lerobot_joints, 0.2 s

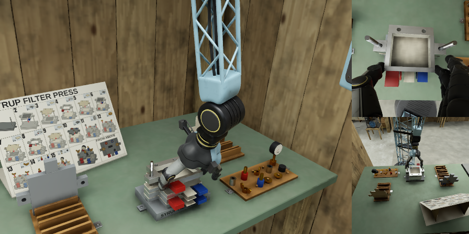R joints -51 69 -7 118 13 -31 105, 506 371 967, 41 15 -90, 39 -92 2, 120, tips 0 -74 176, 30 95 177, 0 69 178, -30 95 176. Torso joints 900. Base. Camera -208 553 1481, 90 -18 -40, -17 -98 6
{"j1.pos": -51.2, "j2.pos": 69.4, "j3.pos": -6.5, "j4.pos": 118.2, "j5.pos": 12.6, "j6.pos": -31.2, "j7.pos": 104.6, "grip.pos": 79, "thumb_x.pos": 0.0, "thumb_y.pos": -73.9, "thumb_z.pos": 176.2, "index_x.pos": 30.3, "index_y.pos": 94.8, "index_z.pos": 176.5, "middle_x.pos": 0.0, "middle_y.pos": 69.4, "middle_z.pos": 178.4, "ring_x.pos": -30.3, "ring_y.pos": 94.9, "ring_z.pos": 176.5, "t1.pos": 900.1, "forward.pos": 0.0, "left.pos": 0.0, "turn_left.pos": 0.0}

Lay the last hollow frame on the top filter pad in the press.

{"j1.pos": -50.7, "j2.pos": 70.8, "j3.pos": -6.1, "j4.pos": 117.2, "j5.pos": 12.5, "j6.pos": -31.5, "j7.pos": 104.4, "grip.pos": 69, "thumb_x.pos": 0.0, "thumb_y.pos": -42.6, "thumb_z.pos": 177.1, "index_x.pos": 30.3, "index_y.pos": 95.1, "index_z.pos": 176.4, "middle_x.pos": 0.0, "middle_y.pos": 20.4, "middle_z.pos": 174.0, "ring_x.pos": -30.3, "ring_y.pos": 95.1, "ring_z.pos": 176.4, "t1.pos": 900.2, "forward.pos": -0.1, "left.pos": 0.0, "turn_left.pos": 0.0}
